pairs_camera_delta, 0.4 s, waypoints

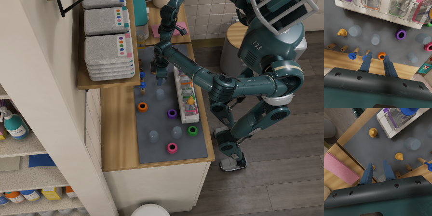R 28 -321 1696, 0 53 85, -31 81 -50, 30. L -14 -129 1530, -9 53 84, 11 84 -52, 34. Base. Camera 2290, 1 -52 -85

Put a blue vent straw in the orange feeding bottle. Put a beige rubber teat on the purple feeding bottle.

R: position x=-48 y=-32 z=+76 rotation rx=+0.6 ry=-12.3 rz=-20.1 | L: position x=-72 y=-50 z=+67 rotation rx=-0.3 ry=-4.0 rz=+2.4 | base forward=+0 left=+0 turn_left=+0.0
